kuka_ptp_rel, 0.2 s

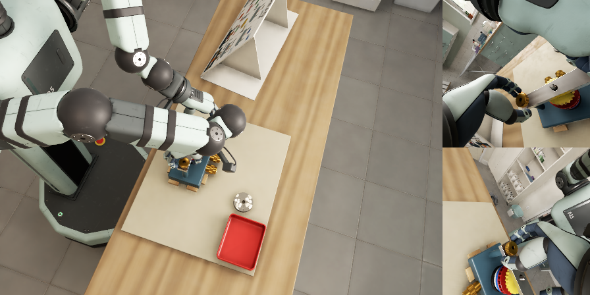R joints 118 -13 13 58 -45 -101 -136, 473 -57 129, -1 -1 -100, -92 -38 1, 36, tips 13 15 104, 20 63 105, 5 64 105, -8 34 55. L joints 145 -6 41 119 47 -1 41, 470 70 128, 0 -1 -100, -94 -34 0, 36, tips 13 -14 104, 20 -64 105, 5 -63 105, -9 -34 55. Torso joints 700. Base. Camera 624 -369 936, -9 42 -90, 95 31 5

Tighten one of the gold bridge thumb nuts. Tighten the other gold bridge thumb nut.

R: PTP_REL {A1 -0.06, A2 0.16, A3 0.16, A4 -0.08, A5 0.08, A6 0.03, A7 -0.02}
R: GRIP(29.6)
R: SET_thumb({thumb_x -0.2, thumb_y 4.3, thumb_z 0.1})
R: SET_index({index_x 0.1, index_y -3.2, index_z 0.1})
R: SET_middle({middle_x 0.0, middle_y -4.4, middle_z 0.0})
L: PTP_REL {A1 0.02, A2 0.11, A3 -0.05, A4 0.03, A5 -0.14, A6 0.07, A7 -0.24}
L: GRIP(30.1)
L: SET_thumb({thumb_x -0.2, thumb_y -4.1, thumb_z 0.1})
L: SET_index({index_x 0.0, index_y 3.8, index_z 0.0})
L: SET_middle({middle_x 0.0, middle_y 3.9, middle_z 0.0})
